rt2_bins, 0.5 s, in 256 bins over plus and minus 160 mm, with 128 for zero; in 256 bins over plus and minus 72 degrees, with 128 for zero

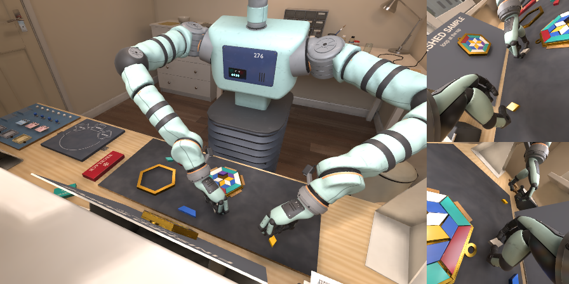R 518 57 7, 1 3 -100, 39 92 3, 6, tips 15 25 90, 15 50 92, 5 37 56. L 549 226 53, 2 -3 -100, -65 76 -4, 15, tips 14 -21 91, 15 -58 92, 5 -37 62. Base. Camera 891 210 543, -74 -33 -59, -41 91 1

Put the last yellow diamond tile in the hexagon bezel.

0 123 128 141 128 128 127 255 128 128 128 128 128 128 128 129 126 128 128 128 128 128 128 209 128 128 128 128 128 128 128 128 128 128 128 128
